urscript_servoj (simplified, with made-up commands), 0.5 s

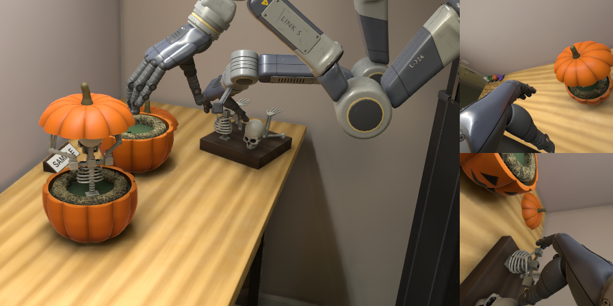R joints 34 -5 -15 94 -50 -76 29, 305 -445 110, -47 -35 -81, 60 -80 0, 96, tips 15 -12 123, 24 106 124, 6 106 125, -10 40 66, -22 39 60. L joints -20 47 -5 81 -11 -93 20, 591 24 341, 0 0 -100, -100 0 0, 96, tips 15 12 123, 21 -106 124, 4 -106 125, -13 -107 122, -28 -104 102. Torso joints 711. Base. Camera 856 1024 737, -33 -84 -43, -94 33 6
right: servoj([0.5995, -0.0893, -0.2665, 1.6326, -0.8763, -1.3187, 0.5101])
right: rq_move(0)
right: set_thumb([0.015, -0.012, 0.123])
right: set_index([0.024, 0.106, 0.124])
right: set_middle([0.006, 0.106, 0.125])
right: set_ring([-0.010, 0.040, 0.066])
right: set_little([-0.022, 0.039, 0.060])
left: servoj([-0.3530, 0.8138, -0.0828, 1.4125, -0.1934, -1.6261, 0.3574])
left: rq_move(0)
left: set_thumb([0.015, 0.012, 0.123])
left: set_index([0.021, -0.106, 0.124])
left: set_middle([0.004, -0.106, 0.125])
left: set_ring([-0.013, -0.107, 0.122])
left: set_little([-0.028, -0.104, 0.102])
set_torso([0.711])
set_base([0.000, 0.000, 0.0000])

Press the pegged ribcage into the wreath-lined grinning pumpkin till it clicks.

right: rq_move(29)
right: set_thumb([0.015, -0.001, 0.125])
right: set_index([0.024, 0.096, 0.125])
right: set_middle([0.006, 0.099, 0.125])
set_base([0.000, 0.000, -0.0001])
